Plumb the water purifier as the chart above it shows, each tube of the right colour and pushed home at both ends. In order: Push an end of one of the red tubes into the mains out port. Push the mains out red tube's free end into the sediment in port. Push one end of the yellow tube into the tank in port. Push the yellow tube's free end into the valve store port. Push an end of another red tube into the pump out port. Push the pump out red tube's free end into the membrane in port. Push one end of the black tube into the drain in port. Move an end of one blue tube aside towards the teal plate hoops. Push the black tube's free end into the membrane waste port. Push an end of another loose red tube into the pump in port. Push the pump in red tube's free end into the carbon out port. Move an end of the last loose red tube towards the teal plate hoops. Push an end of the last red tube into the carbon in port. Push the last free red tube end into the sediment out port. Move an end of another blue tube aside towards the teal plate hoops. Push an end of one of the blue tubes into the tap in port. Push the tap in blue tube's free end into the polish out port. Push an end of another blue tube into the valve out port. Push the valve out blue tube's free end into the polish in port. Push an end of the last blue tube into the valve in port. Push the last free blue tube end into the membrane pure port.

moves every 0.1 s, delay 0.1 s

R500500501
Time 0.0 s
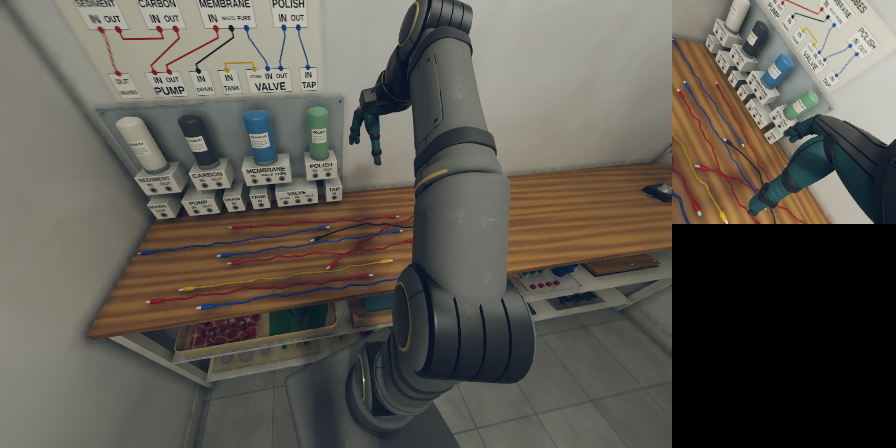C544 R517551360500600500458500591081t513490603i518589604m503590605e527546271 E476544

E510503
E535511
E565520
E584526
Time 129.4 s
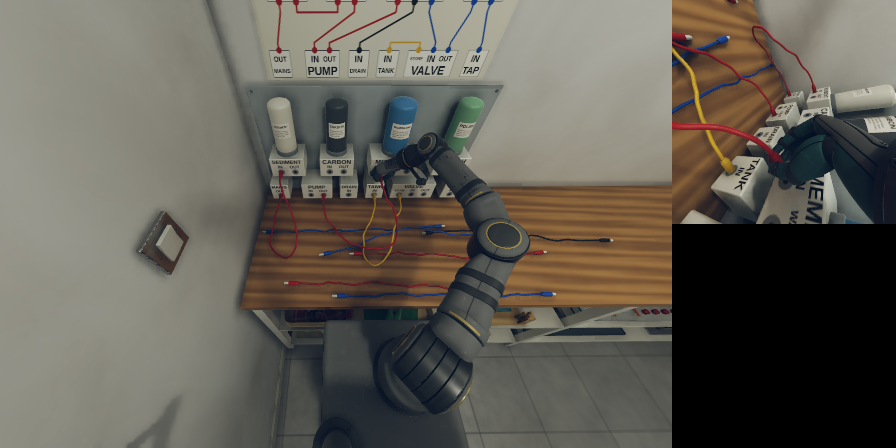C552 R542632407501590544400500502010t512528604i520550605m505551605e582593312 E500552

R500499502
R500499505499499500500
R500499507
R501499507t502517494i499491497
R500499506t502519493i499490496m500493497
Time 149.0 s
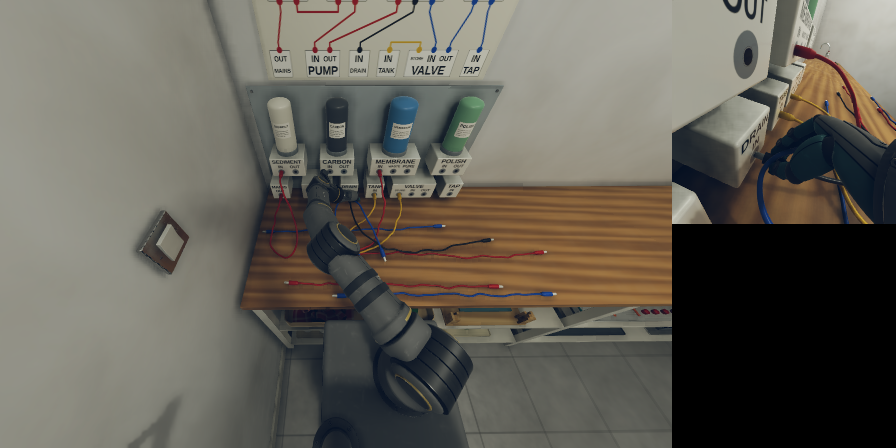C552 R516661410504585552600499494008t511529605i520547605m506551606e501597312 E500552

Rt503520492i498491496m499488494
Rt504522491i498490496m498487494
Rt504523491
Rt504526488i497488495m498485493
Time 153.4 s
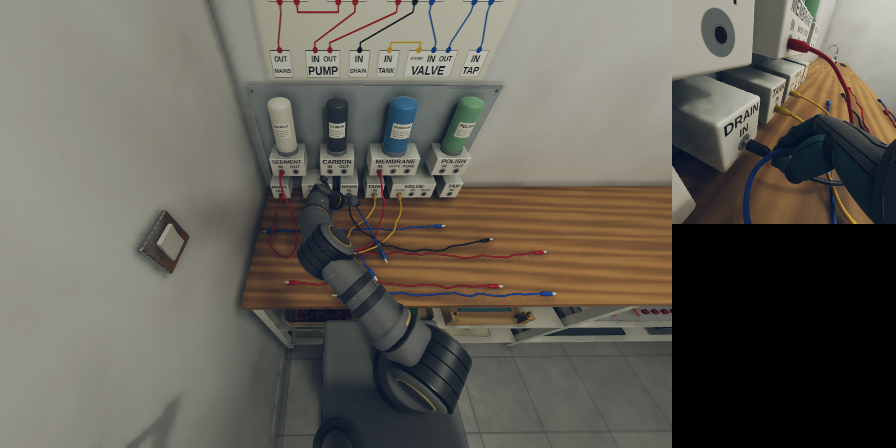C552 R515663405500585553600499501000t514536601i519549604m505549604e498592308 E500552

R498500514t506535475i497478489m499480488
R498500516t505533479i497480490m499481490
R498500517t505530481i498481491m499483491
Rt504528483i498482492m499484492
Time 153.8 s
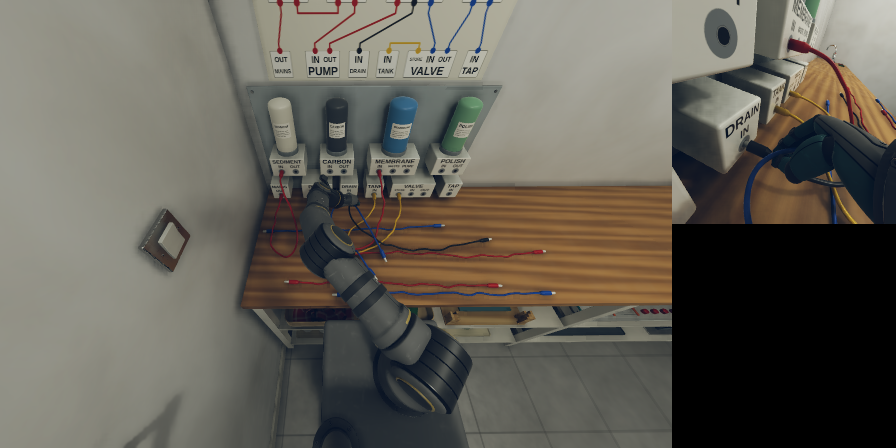C552 R515663407501586552600499500000t513536602i518549605m505548604e499594310 E500552

Rt504526485i499484493m500485493
Rt504525486m499486493
Rt503524488i498487495m499486494
Rt503523489i497491496m501487493
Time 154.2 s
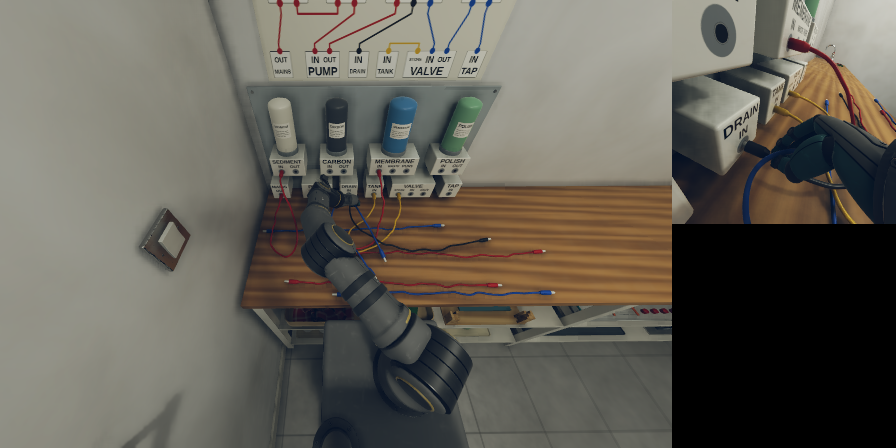C551 R515663407501586551600499499000t513535602i521545604m503548605e499594311 E500552

Rt502520491i497494498m499489495
Rt501517493i498495498m498491496
Rt502516494m500492497
hold
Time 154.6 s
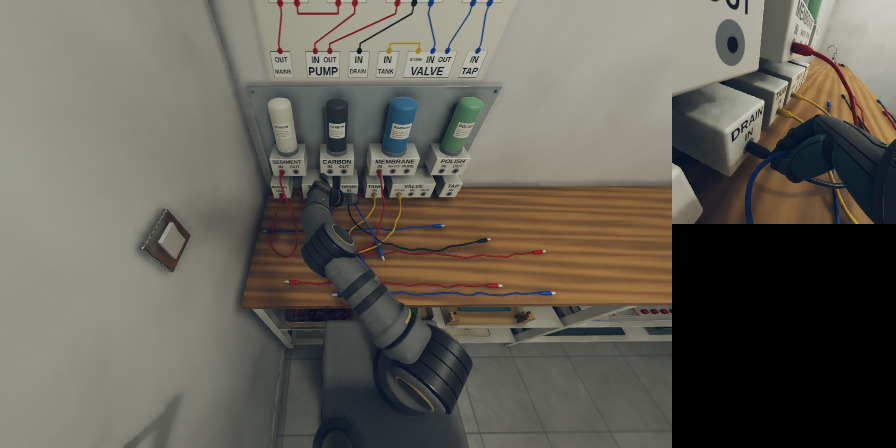C552 R515662408500585552600499500000t512534603i519544604m504546604e499594311 E500552

Rt502516494
Rt502515494i499495498m500493497
R500503510t502514495i500496499m500494497
R500502503t501505498i501503501m500501499
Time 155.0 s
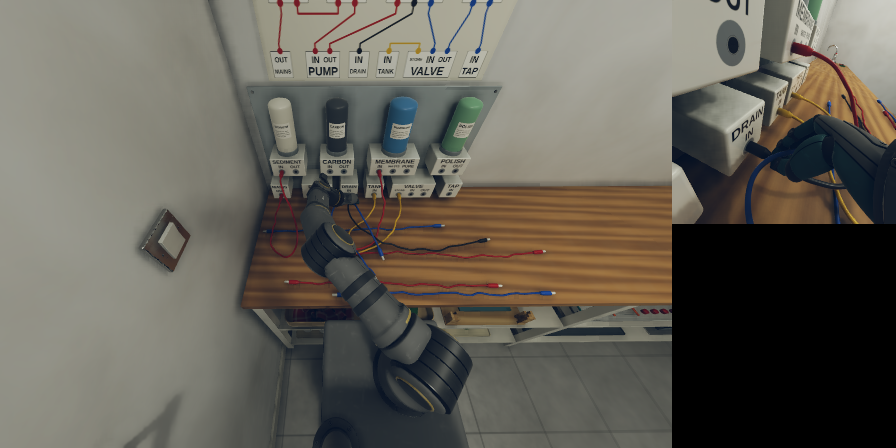C552 R515662408500585552600499501000t513534603i519544604m505546604e499594311 E500552

R501502497t500489501i501514502m501513501
R502502497t500479501i501522502m501519501
R502501498t500477501i501524502m501519501
Rt500485500m500510500
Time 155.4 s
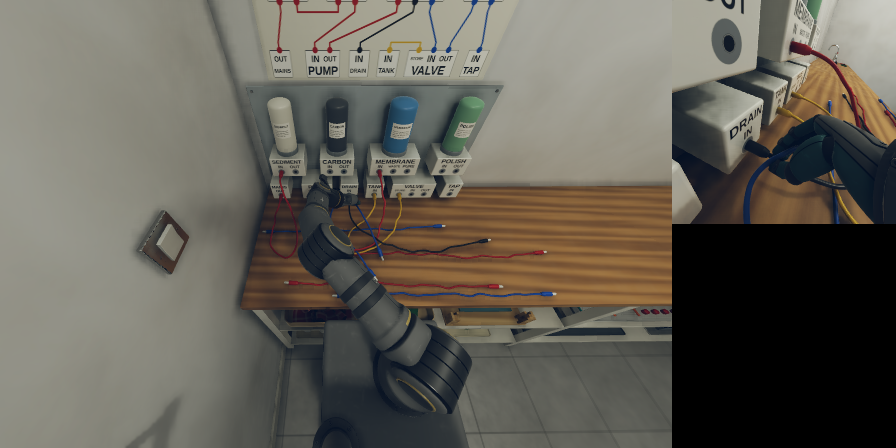C552 R515662406500585553600500501017t513526604i520554605m505557605e498592307 E500552

Rt500494500i500505500
Ri500500499
R501498499i500499500
R501490494i500499500
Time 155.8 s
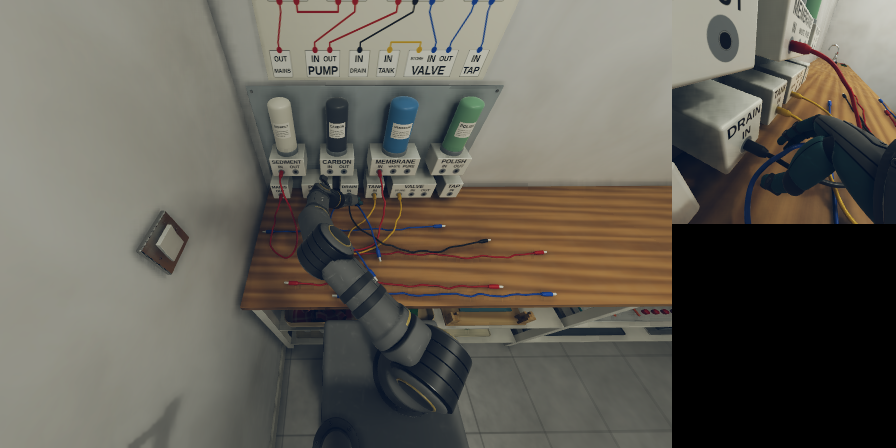C552 R515662405500585553600500501043t513512604i520568606m505567605e498592307 E500552

R501481489
R501473484
R501470481
R501468480
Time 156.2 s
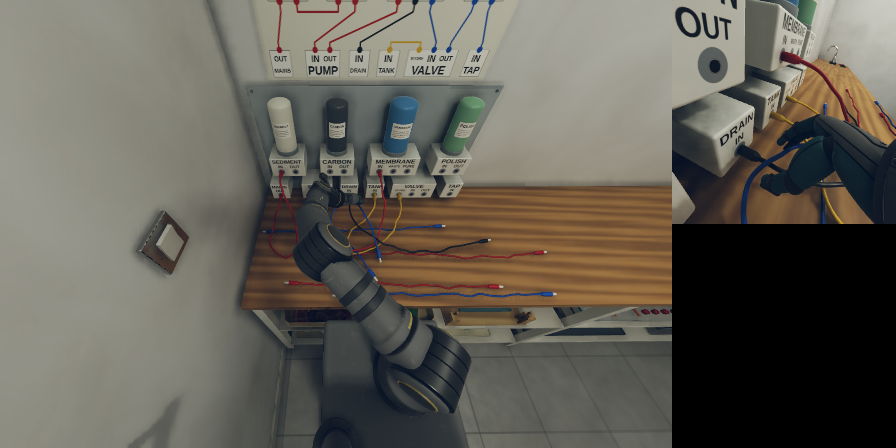C552 R515657402499585553600500502043t513512605i520567605m505567605e497586303 E500552

R501469481
R501473483
R501479487
R501487493
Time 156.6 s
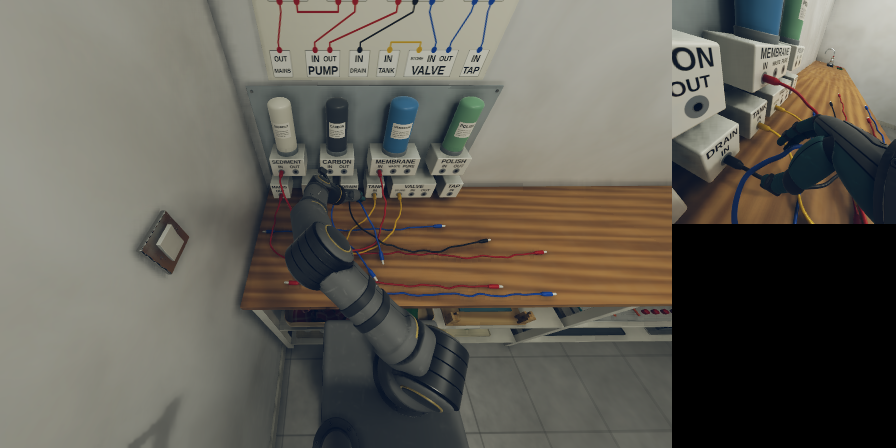C552 R515645395499585553600500502043t513512605i520567605m505567605e496576295 E500552

hold
hold
R501500500
hold
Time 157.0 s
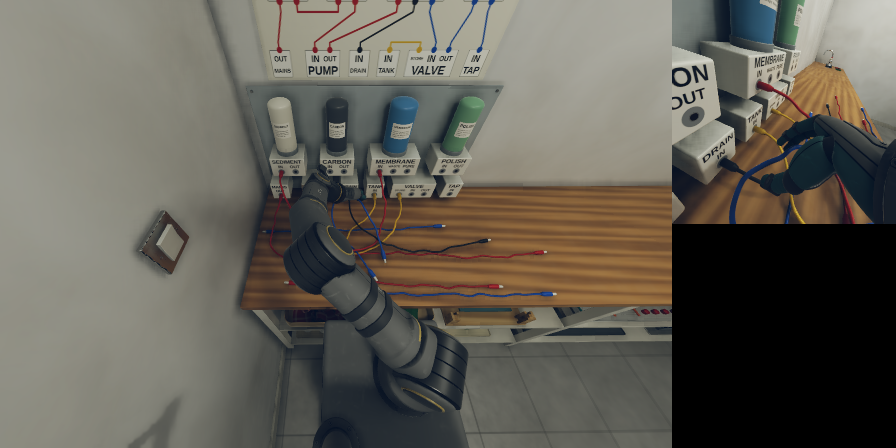C552 R515642393499585553600500501043t513512605i520567605m505567605e497574293 E500552

hold
hold
hold
hold
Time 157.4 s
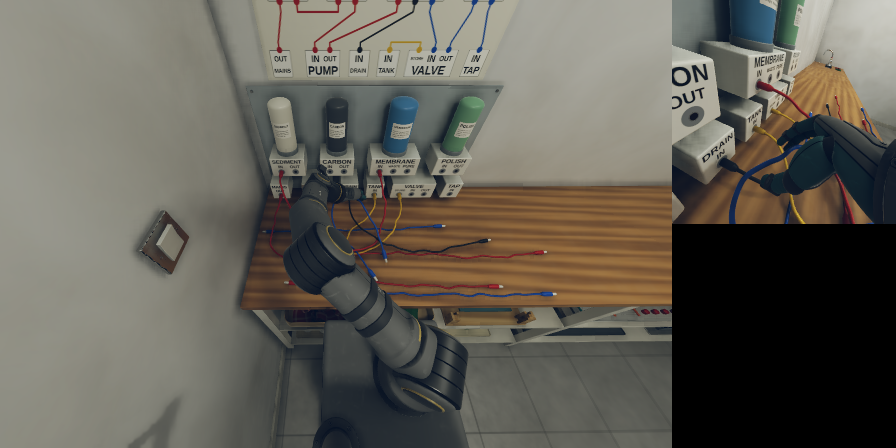C552 R515642393500585553600500501043t513512605i520567605m505567605e497574293 E500552

hold
hold
R502490498499500500500t500502500i500498500m500498500
R503482494497499499500t500505500i500495500m500495500
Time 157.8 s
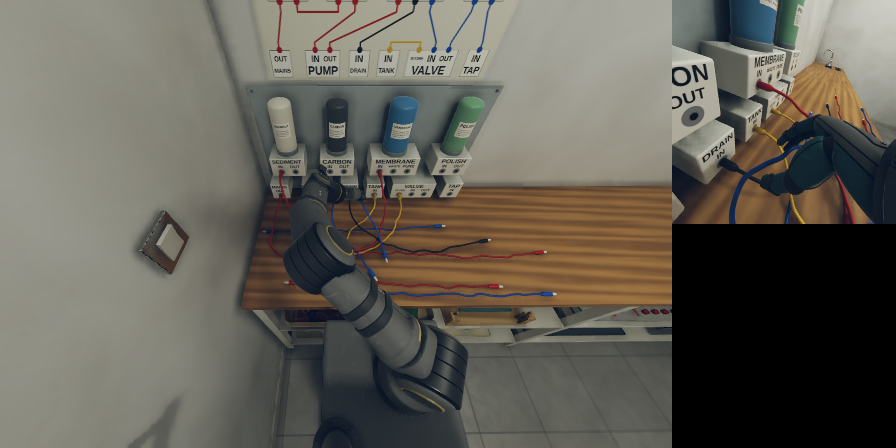C552 R515642393500585553600500501043t513512605i520567605m505567605e497574293 E500552

R505482484492496497500i500495500
R508490474487494495500t500505500i500495500m500495500
R511497467483493494500t500504500i500496500m500496500
R512501464482492493500t500504499i500497499m500498499
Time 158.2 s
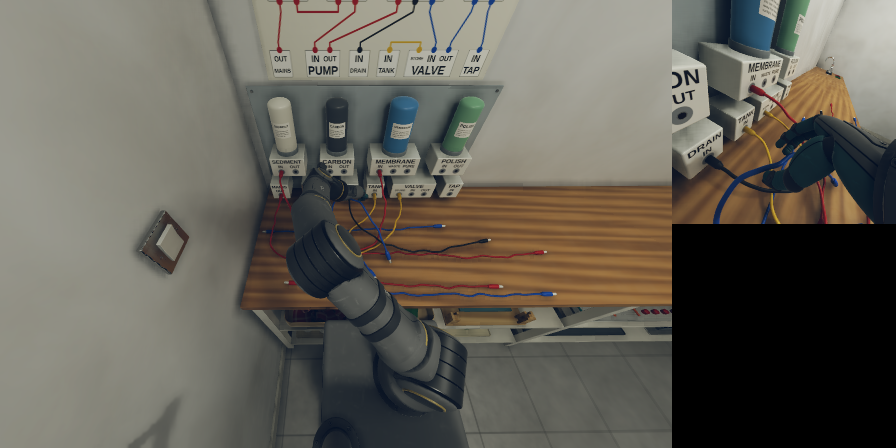C552 R517637386501590543600496507032t513517605i520561606m505561605e499568290 E500552

R512503463481492493500t502521494i499489497m500490496
R511503463481492493500t500502500i500498500m500499500
R511504463481492493500t501514497i499493499m500493499
R511504463481492493500t500506499
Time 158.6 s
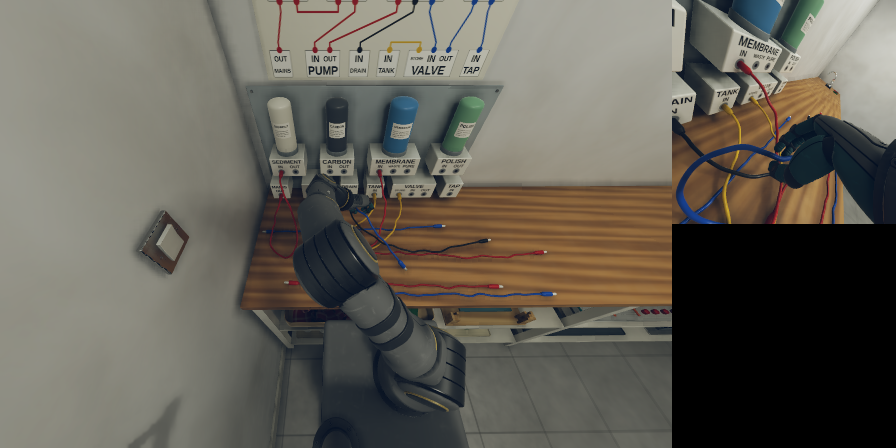C552 R521638371506598521598490519016t514527603i519555604m505556604e503562285 E500552

R511506463482492492500t499493502i501504501m500503501
R511509463482491492500
R511514463482492491500
R511519464483492490500
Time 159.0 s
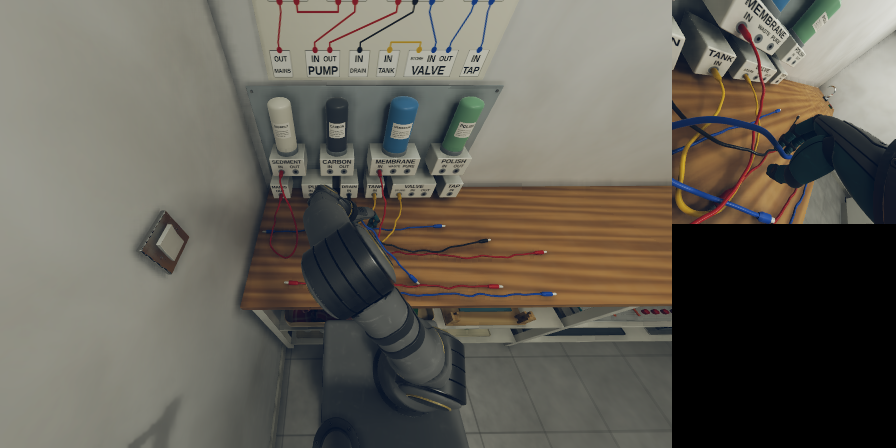C552 R526641356515599499593486533022t513523604i520557605m505557605e506557280 E500552

R510528465485493490500t500498500i500501500
R509536468486493491500
R508542473489494492500
R507542478491496494500
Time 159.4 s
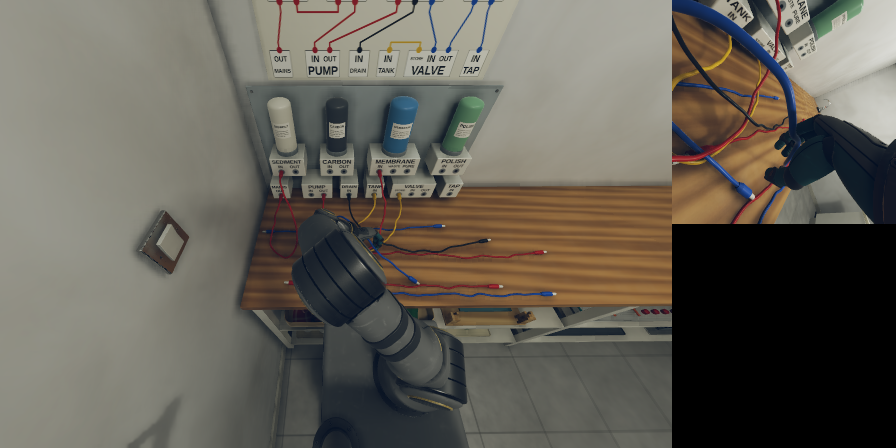C552 R529652343529594482587482545026t512520605i520559605m505559605e504559279 E500552

R505536484494497496500
R504527488496498497500
R503515494
R502506497
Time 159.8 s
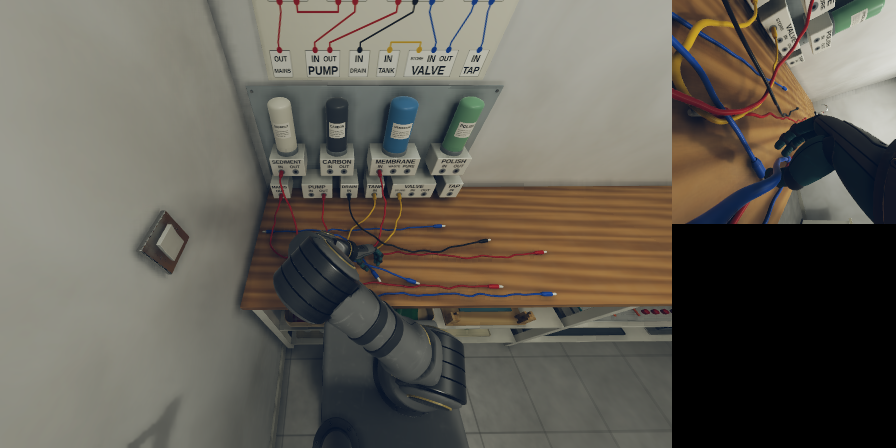C552 R531665337535591477584480550026t512520605i520559605m505559605e497566281 E500552

R501501500
hold
hold
hold
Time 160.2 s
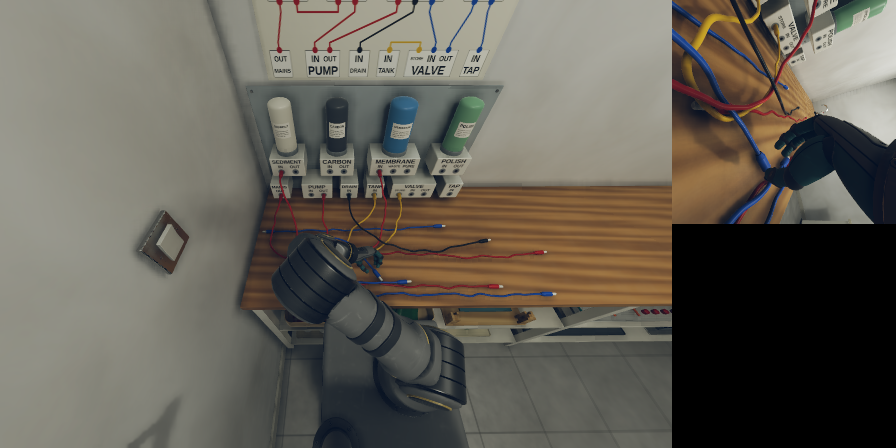C552 R531666336535591477584480550026t512520605i520559605m505559605e496567282 E500552

hold
hold
hold
R506505501500499500500t500502500i500498500m500499500
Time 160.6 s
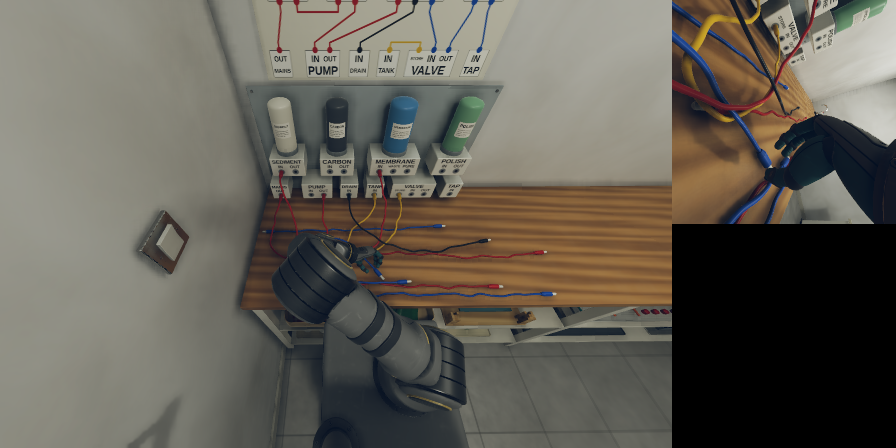C552 R531666336535591477584480550026t512520605i520559605m505559605e496567282 E500552

R511511501500497500500t501505499
R514516501500497500500t501512498i499495499m500496499
R513518501500497500500t500501500i500499500m500499500
R509516502t500497500
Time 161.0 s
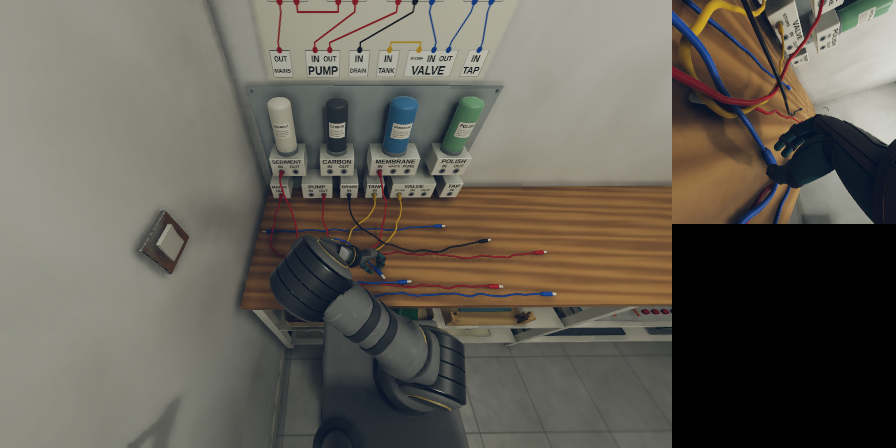C552 R535670337536590478583480552016t513527604i520555605m505556605e495569283 E500552

R505513501
R502508501
hold
Rt501498501
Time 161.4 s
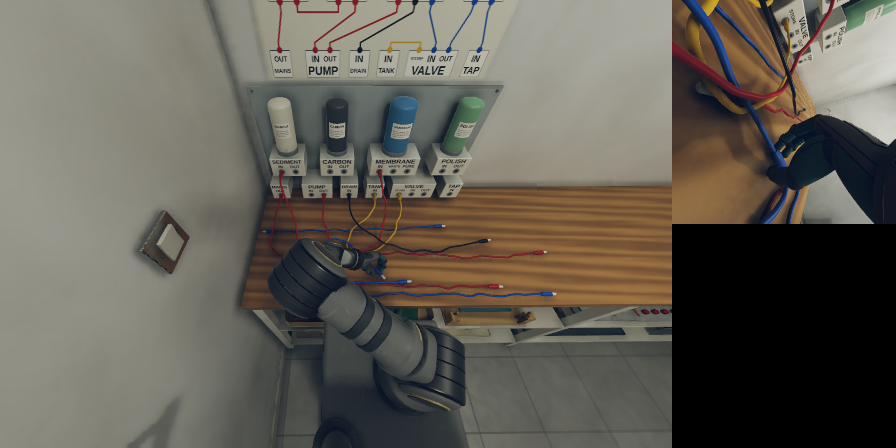C552 R536674337537590478582480553020t512524603i520556605m505557605e493573285 E500552

hold
Rt502497502
Rt502499501i500497500m500498500
Rt502502501i500495500m500496500
Rt501503500i500494500m500495500
Ri500494500m500495500
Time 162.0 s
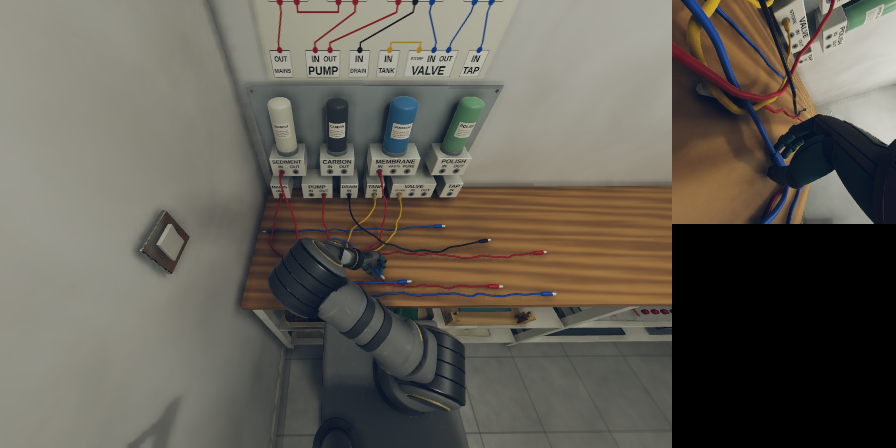C552 R536674337536591478582480553017t511525604i520553606m505555605e493572285 E500552

Rt502504500i500494500m500495500
Rt502501500i500499499m500501500
Rt503506498i499496498m500497498
Rt503514496i498492497m500493497
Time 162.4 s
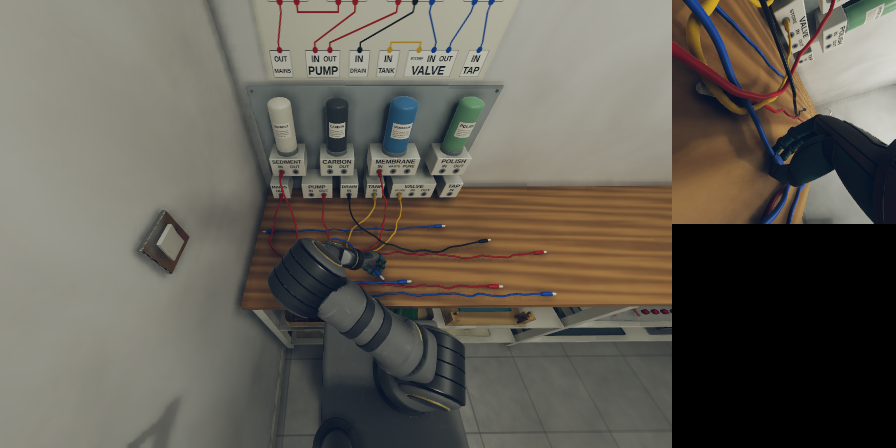C552 R536674337536591478582480553012t511527604i521550606m505552605e493572285 E500552

Rt504520493i497489496m499490496
R501501500t504519493
Rt504519493i498489496m499491496
hold
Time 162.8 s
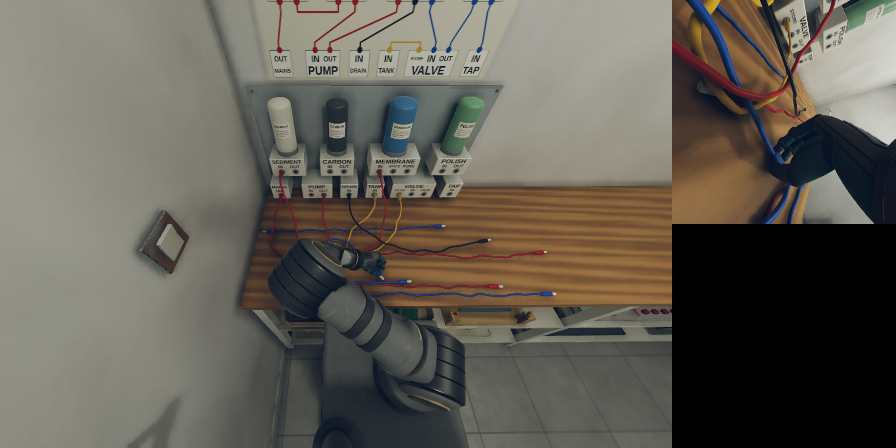C552 R536674337536590478582480553009t510529604i519550605m505551604e493573285 E500552

hold
R505491500
R510481500500499500500
R519475501499495501500t503516494i498490496m500493497
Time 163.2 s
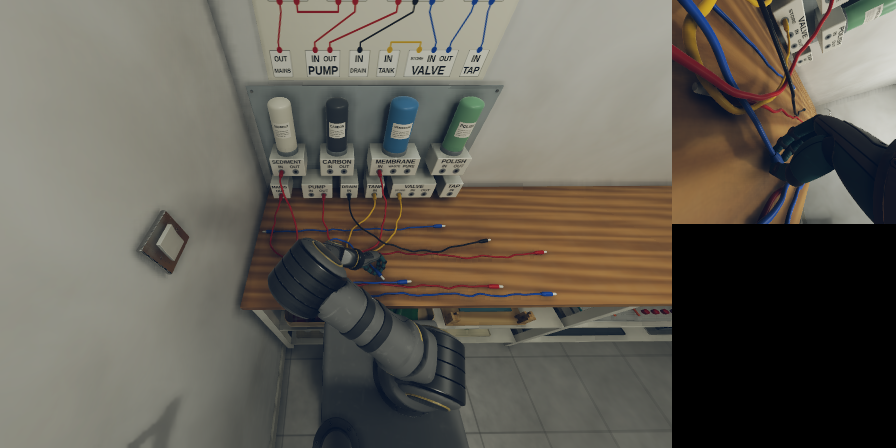C552 R537672337536591478582480553009t511529604i520549605m505550604e493572284 E500552

R526477501498490502500t503513496i498492497m500494498e517476491
R532483502498485502500e515480492
R536489503498481502500t503515495i498490497
R539493506497479503500t503518493i498489496m500493497
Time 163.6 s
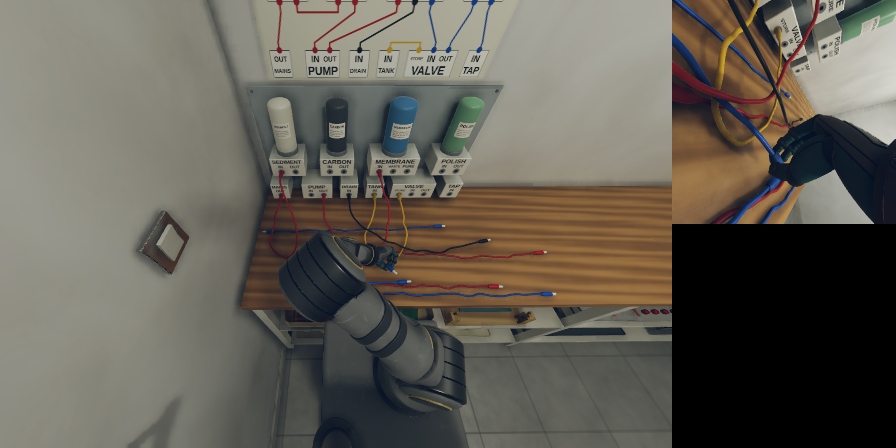C552 R547665338537591482574483565010t511528604i520550605m505550605e499564281 E500552

R541495509497479503500t503520492m500492496
R544496516497480502500
R546497522497482502500
R548498525497483501500
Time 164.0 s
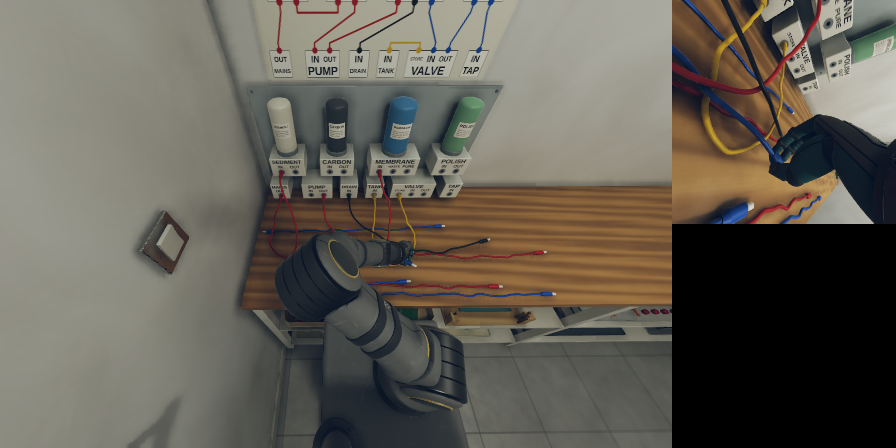C552 R562663342538591488555488583009t511528604i520549606m505550604e497565282 E500552

R550499524497483501500
R553499516497482501500
R556499507497481501500
R557499497497481501500
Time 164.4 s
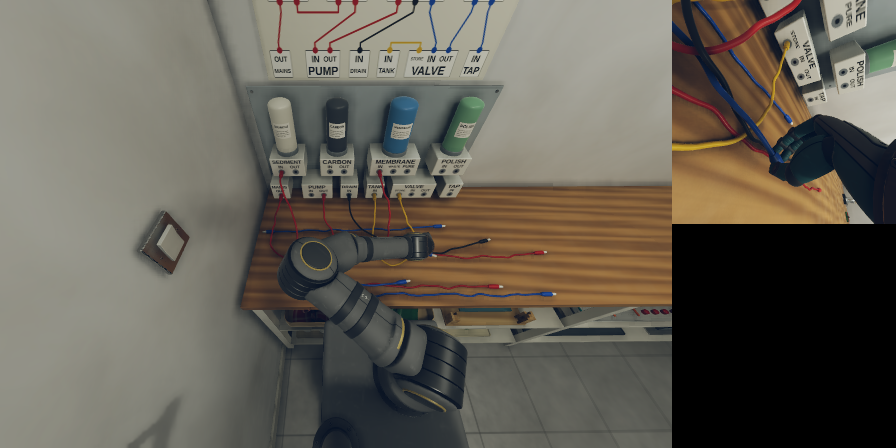C552 R581663349539592492535494593009t511529604i520549606m506550604e490587295 E500552

R556500490497480501500e543527552
R553500486497481501500e552521547
R550500484498482502500e557514541
R541500486498485502500e552508530
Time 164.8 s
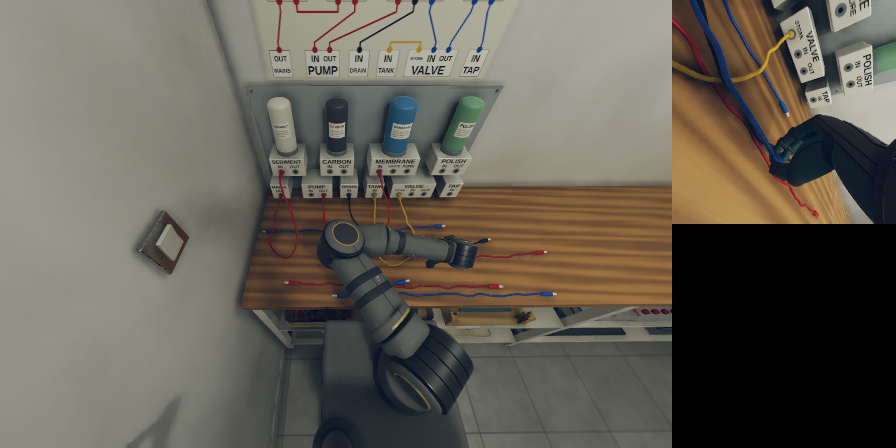C552 R601663346539592497511498599009t511529604i520549606m506550604e504599315 E500552

R531500489498489501500e541507520
R517500494499494500500
Rt502513496i498491497m499495498
hold
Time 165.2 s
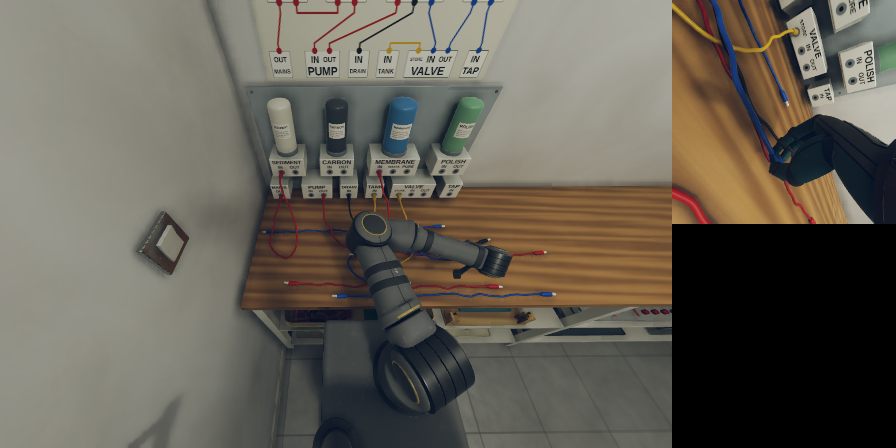C552 R611663342539592500499500600009t511529604i520550606m505550604e520602324 E500552

hold
Ri499491497
hold
hold
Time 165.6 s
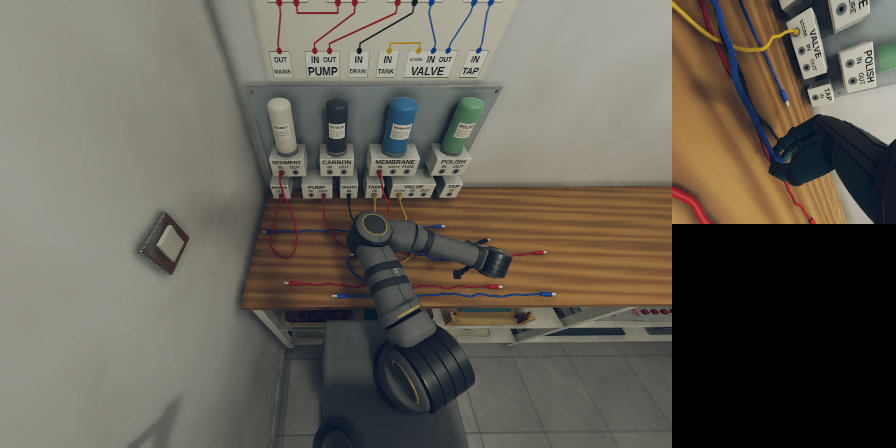C552 R611663342539592501499500600009t511528604i520550606m505550604e521602324 E500552

R500500501
hold
hold
R500500500
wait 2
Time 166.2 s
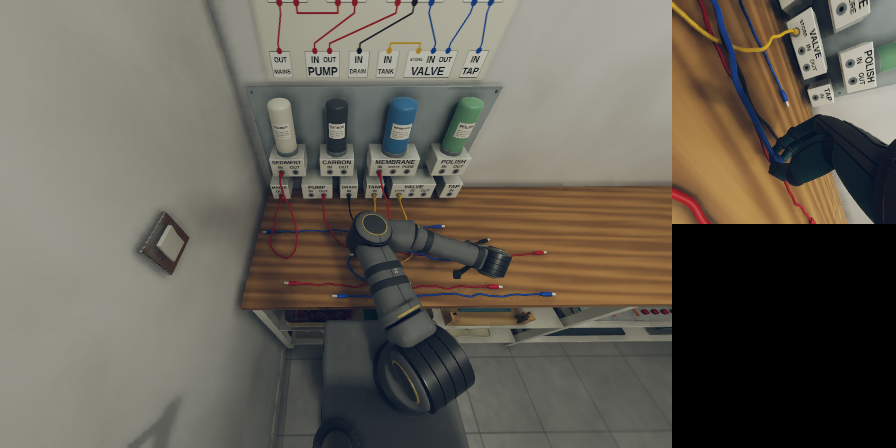C552 R611663343539592501499500600009t511528604i521549606m505550604e521602324 E500552

Rt501513496m500496499 B500497500
B500488500
B500476500
B500464500
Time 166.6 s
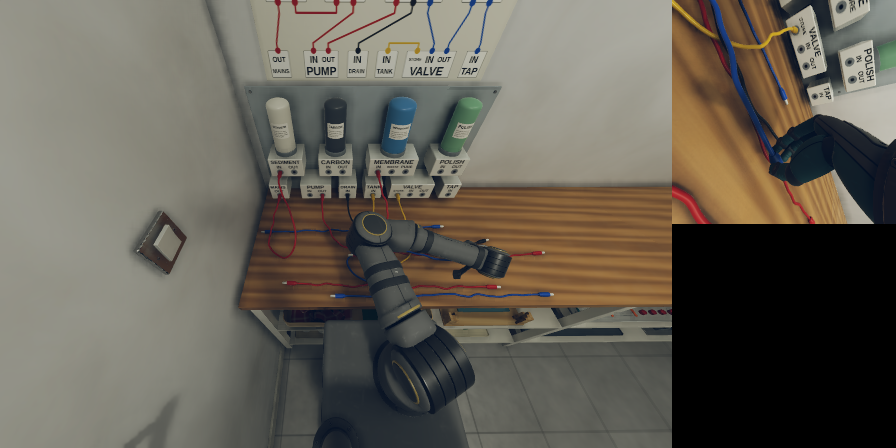C552 R612663343539592501499500600009t511528604i521549606m505550605e520602324 E500552

B500453500
B501445500
B501440500
B501437500
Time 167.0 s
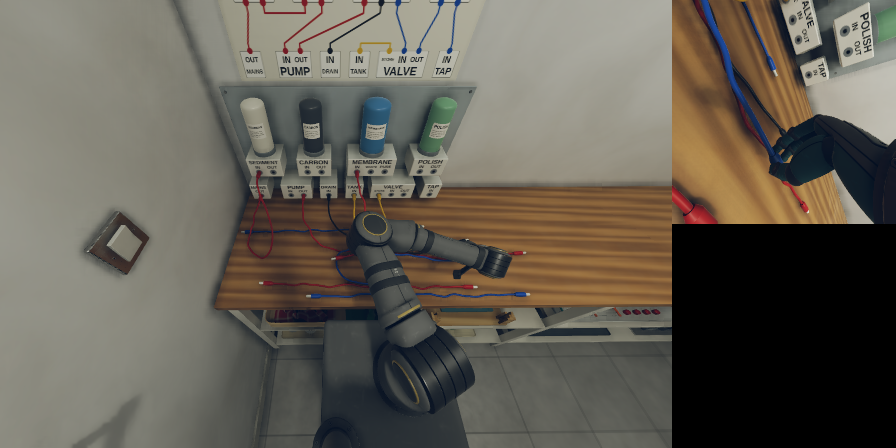C552 R612663343539592501499500600009t511528604i521549606m505550605e518602324 E500552

B500436500
B500438500
B500443500
B501451500
